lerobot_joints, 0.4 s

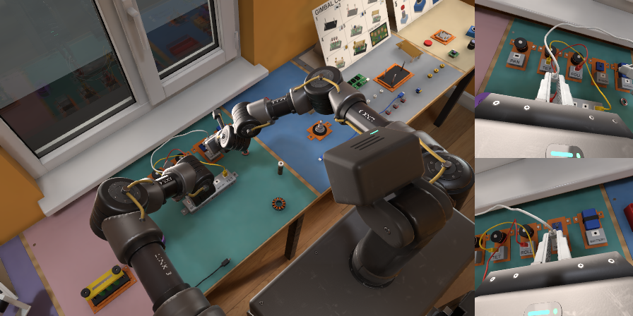R joints 80 19 -107 79 -39 -42 -43, 714 -136 117, 70 2 -71, 2 -100 -1, 13. L joints 91 2 -124 89 -54 -44 -3, 643 53 134, 72 0 -70, 0 -100 0, 13. Torso joints 760. Base. Camera 32 243 1130, 46 -33 -83, -64 -77 -5
{"right_j1.pos": 79.9, "right_j2.pos": 18.6, "right_j3.pos": -107.1, "right_j4.pos": 79.2, "right_j5.pos": -39.5, "right_j6.pos": -42.2, "right_j7.pos": -42.6, "right_grip.pos": 12, "left_j1.pos": 91.4, "left_j2.pos": 1.5, "left_j3.pos": -124.3, "left_j4.pos": 89.3, "left_j5.pos": -53.8, "left_j6.pos": -44.1, "left_j7.pos": -2.7, "left_grip.pos": 12, "t1.pos": 759.9, "forward.pos": 0.0, "left.pos": 0.0, "turn_left.pos": 0.0}

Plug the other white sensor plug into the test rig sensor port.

{"right_j1.pos": 75.7, "right_j2.pos": 15.9, "right_j3.pos": -109.9, "right_j4.pos": 71.6, "right_j5.pos": -32.5, "right_j6.pos": -41.4, "right_j7.pos": -46.3, "right_grip.pos": 0, "left_j1.pos": 91.4, "left_j2.pos": 1.5, "left_j3.pos": -124.3, "left_j4.pos": 89.4, "left_j5.pos": -53.9, "left_j6.pos": -44.1, "left_j7.pos": -2.6, "left_grip.pos": 0, "t1.pos": 759.9, "forward.pos": 0.1, "left.pos": 0.0, "turn_left.pos": 0.0}
